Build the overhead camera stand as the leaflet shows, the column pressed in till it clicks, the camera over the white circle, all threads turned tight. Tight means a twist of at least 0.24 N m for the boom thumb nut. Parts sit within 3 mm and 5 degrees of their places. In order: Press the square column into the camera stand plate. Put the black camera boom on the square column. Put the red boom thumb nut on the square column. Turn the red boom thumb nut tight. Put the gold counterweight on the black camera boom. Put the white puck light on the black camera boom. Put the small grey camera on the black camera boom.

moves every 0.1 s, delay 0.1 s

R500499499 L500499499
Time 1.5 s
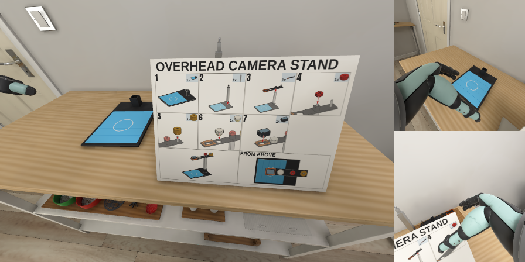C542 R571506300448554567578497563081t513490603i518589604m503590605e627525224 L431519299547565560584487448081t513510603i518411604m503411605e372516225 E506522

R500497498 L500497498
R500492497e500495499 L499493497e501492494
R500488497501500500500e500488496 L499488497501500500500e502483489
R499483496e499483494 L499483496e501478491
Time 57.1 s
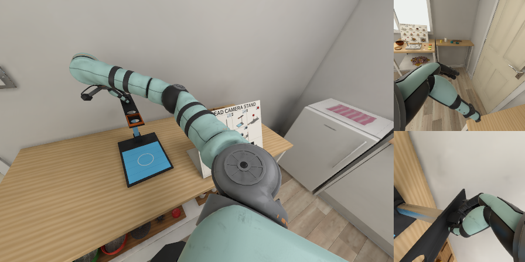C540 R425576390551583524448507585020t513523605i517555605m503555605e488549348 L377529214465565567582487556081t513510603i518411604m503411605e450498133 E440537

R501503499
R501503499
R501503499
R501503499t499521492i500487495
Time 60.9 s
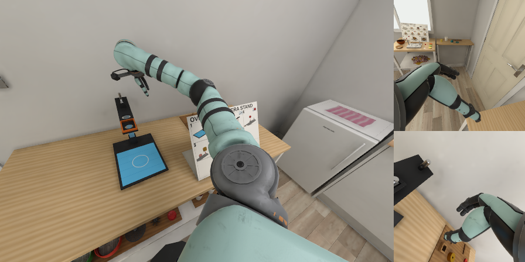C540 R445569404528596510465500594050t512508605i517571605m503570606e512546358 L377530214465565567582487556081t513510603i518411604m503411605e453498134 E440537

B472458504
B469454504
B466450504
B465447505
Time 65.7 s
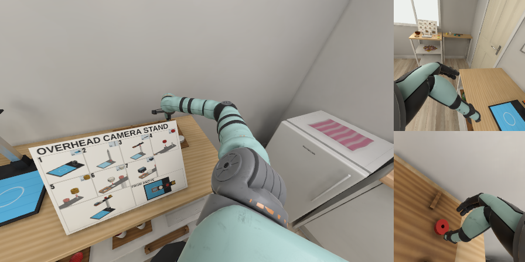C540 R466625419500600500484500599050t513508605i517571605m503570606e532566357 L376529214465565567582487556081t513510603i518411604m503411605e449498133 E440537

R501522499
R500522499
R500519499t500503500i501497500m500497500
R501513499t500509500i501491500m500491500
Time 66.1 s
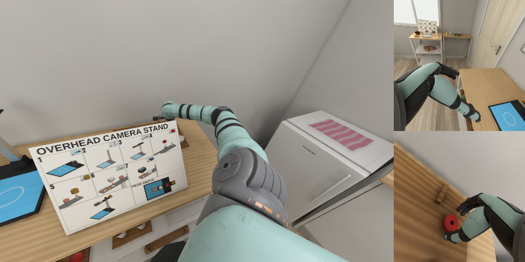C540 R466635418500600500485500599048t513509605i518569605m503569606e530571356 L376529214465565567582487556081t513510603i518411604m503411605e449498133 E440537

R501507499t500512500i500488500m500487500
R501503499t500512499i500488500m500487499
Rt500511499i500488500m500487499
Rt500502499i500500499m501499499
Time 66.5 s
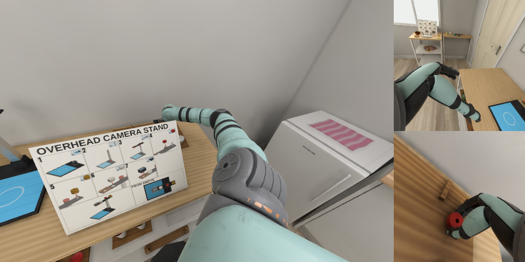C540 R466637419500600500485500599030t513516605i518559606m503558606e530572356 L376529214465565567582487556081t513510603i518411604m503411605e449498133 E440537

Rt500507499i499499499m501499499
Rt501513497i499496498m501498498
Rt501514497m500496498
Ri500492498m500494498
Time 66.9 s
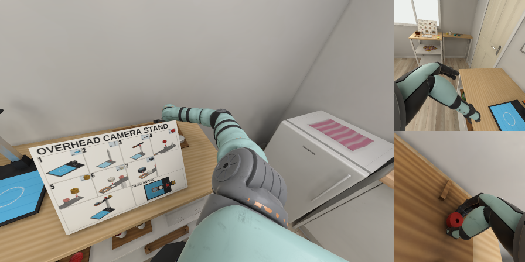C540 R466637419500600500485500599030t513518604i518560605m503560606e530572356 L376529214465565567582487556081t513510603i518411604m503411605e449498133 E440537

Rt500508499i500495499m500495499
hold
hold
Rt500509498
R500497499
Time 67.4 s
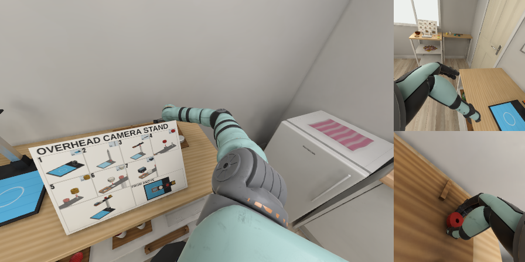C540 R466637419500600500485500599030t513517605i518560605m503559606e530572356 L376529214465565567582487556081t513510603i518411604m503411605e449498133 E440537

R500490499
R501480499e503487503
R501468499500497500500
R500458498500494500500
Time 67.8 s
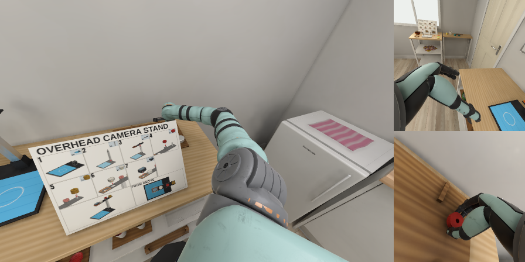C540 R466631419500600500484500599030t513517604i518560605m503559606e532567357 L376529214465565567582487556081t513510603i518411604m503411605e449498133 E440537

R500452498500488500500t500510498i500494499m500495498
R501448499500482500500t500512498i500493499m500494498
R501447499499478500500t501513498
R501448499499477500500
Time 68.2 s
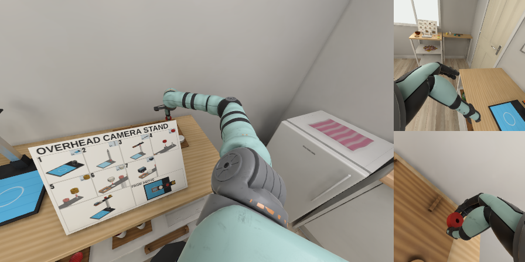C540 R466607418500600500459500591029t513517604i518559605m503559605e538556357 L376529214465565567582487556081t513510603i518411604m503411605e449498133 E440537

R500454499500480500500
R500461500500483500500
R501471500500487501500
R501481499500492501500
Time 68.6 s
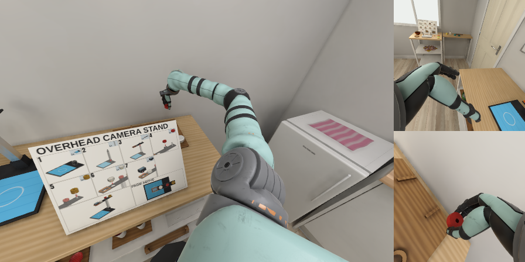C540 R466592419500600500438500579029t513517605i518559605m503559605e540551357 L376529214465565567582487556081t513510603i518411604m503411605e449498133 E440537

R501490499500496500500
hold
hold
hold
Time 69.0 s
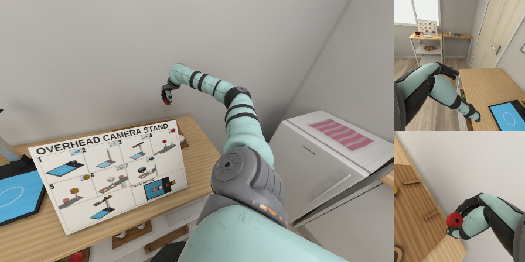C540 R466589419500600500434500575029t513517605i518559605m503559605e540550357 L376529214465565567582487556081t513510603i518411604m503411605e449498133 E440537

R500496498 L501497498
R500491498e499496500 L502492498e501492500
R501484498e499491499 L502485498e503483501
R502478498e499486499 L502479497e504477502
R502475498e497485499 L502475497e503476502
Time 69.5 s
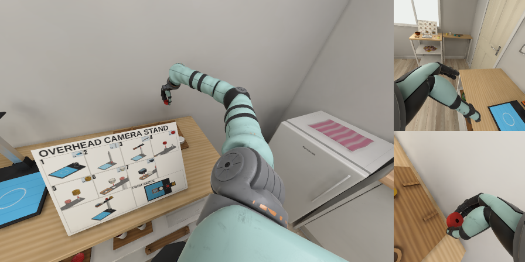C539 R464588419500600500434500575029t513517605i518559605m503559605e538551357 L375528214465565567582488556081t513510603i518411604m503411605e449497134 E440537

R501473499e497484499 L501475498e503475502
R500477499e497484499 L500478498e502476502
R499478499e497484499 L500479499e502477502
R500480499e498484499 L499480499e502477502
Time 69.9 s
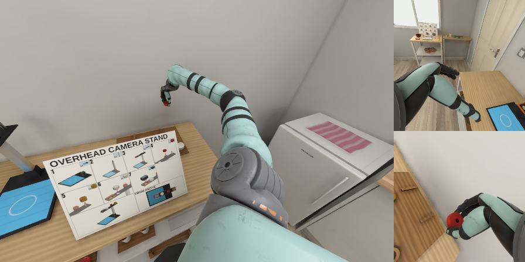C538 R461587421500600500434500575029t513517605i518559605m503559605e533554359 L372528216465565567582487556081t513510603i518411604m503411605e447496137 E440537

R500480499e499484499 L500480498e502477502
R500479498e498483499 L501480498e502477501
R501479498e498483499 L501480498e501477502
R501479499e498483499 L500479498e501477502
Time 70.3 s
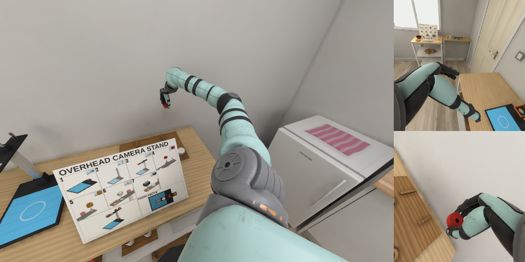C538 R458588423500600500434500575029t513517605i518559605m503559605e530554359 L370528217465565567582487556081t513510603i518411604m503411605e446494139 E440537

R500480499e498483499 L500480499e501477502
R500479499e498483499 L500480499e501477502
R500479499e498483499 L500480499e501477502
R500480498e498484499 L500481498e501478502
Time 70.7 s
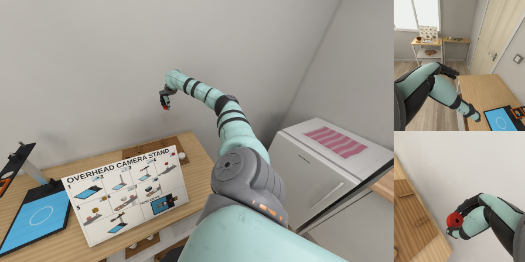C537 R456589424500600500434500575029t513517605i518559605m503559605e527557360 L367529219465565567582487556081t513510603i518411604m503411605e444495141 E440537

R500484498e499486499 L500485498e500479501
R500490498e499491499 L500491498e499484501
hold
R501499499
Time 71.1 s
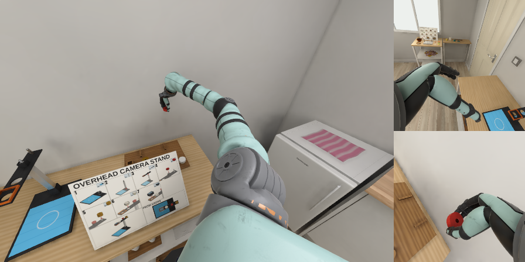C537 R455592424500600500434500575029t513517605i518559605m503559605e526560360 L366532219465565567582487556081t513510603i518411604m503411605e443495142 E440537

hold
hold
hold
B501501503
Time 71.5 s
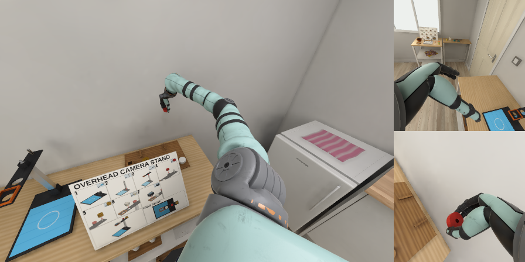C537 R456591424500600500434500575029t513517605i518559605m503559605e527559360 L366532219465565567582487556081t513510603i518411604m503411605e444495142 E440537

B504506513
Rt500513497i499492498 B510514529
B515521544
B519527556
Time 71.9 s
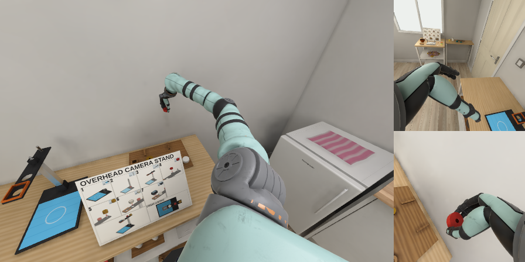C537 R454591424499600500434500575029t513517605i518559605m503559605e519559359 L366531219464565567582488556081t513510603i518411604m503411605e440495138 E440537

B521531563
Rt500509498i500495499m501496499 B521532565
B520530562
B517525552
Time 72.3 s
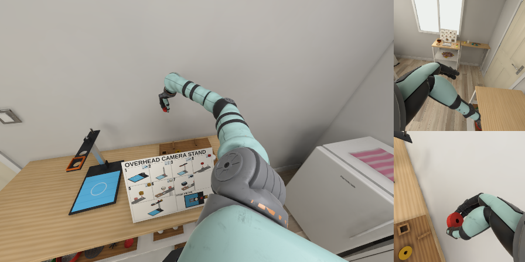C537 R456591424501600500434500575030t512517604i518559605m503559606e529559360 L367533219465565567582487556081t513510603i518411604m503411605e446495142 E440537

B513519540
B508511524
B504504511
B508502514
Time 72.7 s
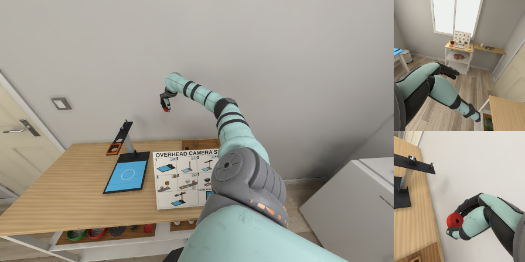C537 R457591425500600501434500575030t512517604i518559605m503559606e529559362 L367532219465565567582487556081t513510603i518411604m503411605e446495143 E440537

B517503528
B526504544
B533506556
B538508562
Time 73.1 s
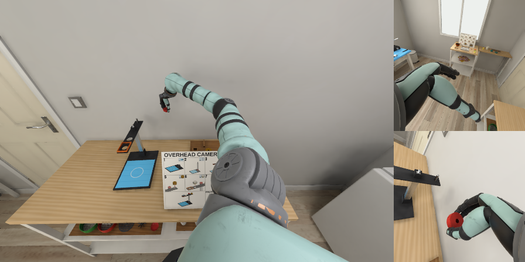C537 R454591424499600500434499575030t512517604i518559605m503559606e517559362 L366530219464565567582488556081t513510603i518411604m503411605e440495142 E440537

B539508564
B536507561
B530506552
B522504538
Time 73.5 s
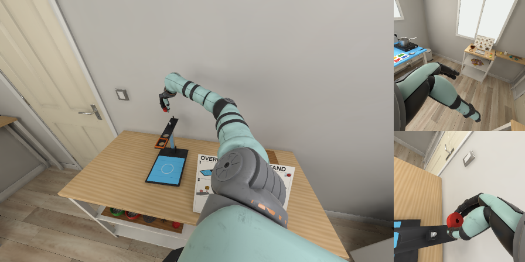C537 R457592424501600500434501575030t512517604i518559605m503559606e530559359 L367532219465566567582487556081t513510603i518411604m503411605e447495140 E440537

B513502522
hold
hold
hold
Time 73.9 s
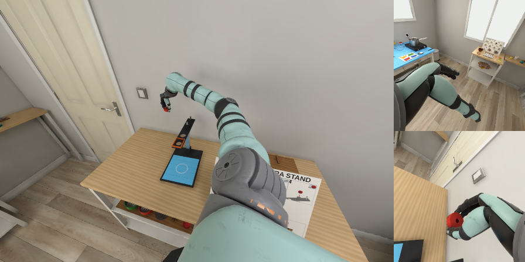C537 R457591424500600500434500575030t512517604i518559605m503559606e528559360 L367531219465565567582487556081t513510603i518411604m503411605e445495141 E440537

hold
hold
hold
hold
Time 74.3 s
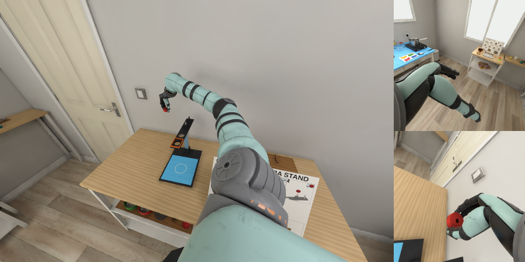C537 R455591424500600500434500575030t512517604i518559605m503559606e526559360 L366532219465565567582487556081t513510603i518411604m503411605e444495142 E440537

Rt501510499i499495499
hold
hold
R507501498500496500500
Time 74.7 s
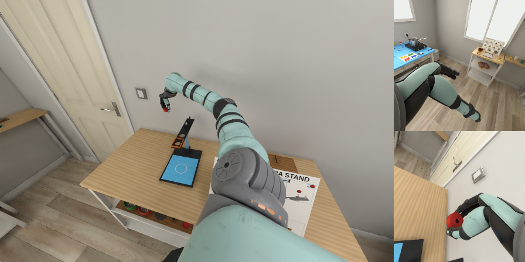C537 R456591424500600500434500575030t513517605i518559605m503559606e526559360 L367531219465565567582487556081t513510603i518411604m503411605e443495142 E440537

R514506498500492500500
R523511498500487500500
R532513498500482500500
R538515498500479500500t501511498i500494499
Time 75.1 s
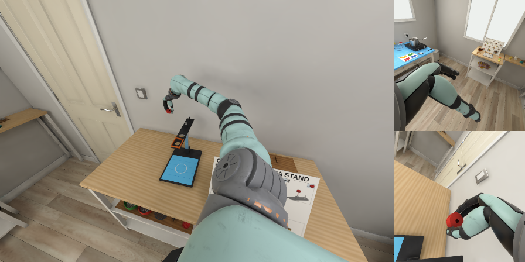C537 R464596424500600500423500564030t513517605i517559605m503559606e536561359 L366532219465565567582487556081t513510603i518411604m503411605e444495142 E440537

R541517497500478500500t501512498m500495499
R537517497500479500500t501513497i500492498
R530516498499482500500
R519515498499489500500
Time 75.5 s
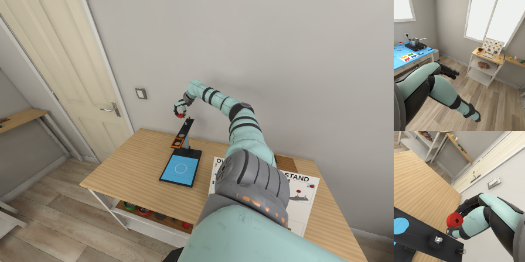C537 R479603423500600501407499536029t513517605i518559605m503559606e542564357 L366531219465565567582487556081t513510603i518411604m503411605e443495142 E440537

R508512498500495500500i499493498
R502506498t501511498i499494499
Rt501509498i499495499m500496499
R501498498
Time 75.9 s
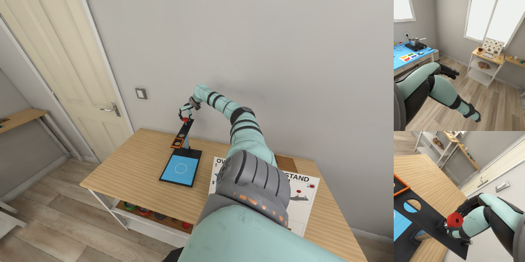C537 R483608423499600500404499529030t513517605i517559605m503559606e543566356 L366532219465565567582487556081t513510603i518411604m503411605e443495142 E440537

hold
hold
R500500499500500499500
R500502498
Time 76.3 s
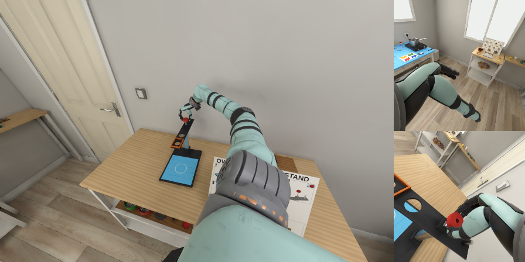C537 R483608423500600500404500529030t513517604i517559605m503559606e543567357 L366531219465565567582487556081t513510603i518411604m503411605e443495142 E440537

R500502498
R501502498
R501502498
R500502498
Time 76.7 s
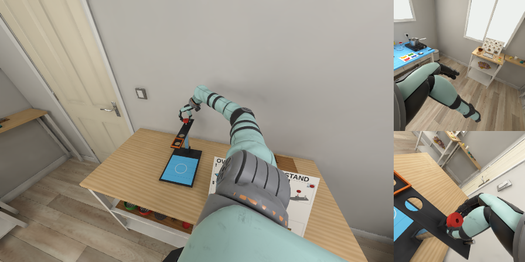C537 R483610423500600500404500529030t513517604i517559605m503559606e543567356 L366532219465565567582487556081t513510603i518411604m503411605e443495142 E440537

R500503498
R500502499t499509499
R501500499
hold
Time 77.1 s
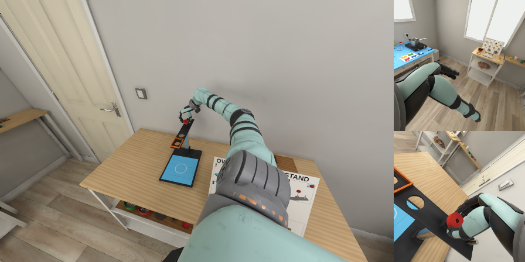C537 R483612423500600500404500529030t513517605i517559605m503559606e543568356 L366532219465565567582487556081t513510603i518411604m503411605e443495142 E440537

Rt499510498i500494499
Rt500512497i500493498m501495498
R501499499500503500500t499509499i500495499m501496499
R501499499500519500500
R501499499500536500500t499509498i500494499
